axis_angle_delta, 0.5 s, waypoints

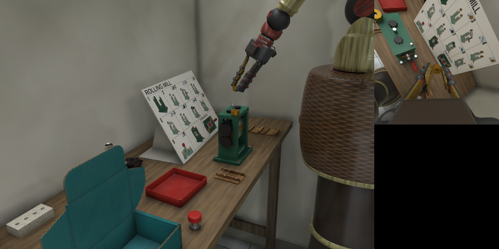R 443 16 235, 47 21 -86, 85 -38 37, 26. Camera -4 1128 490, 50 -80 -33, -85 -52 -5

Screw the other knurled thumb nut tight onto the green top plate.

position: -0.9 3.2 1.5; rotation: -0.44 -0.07 0.90 37.6; gripper: 1.5
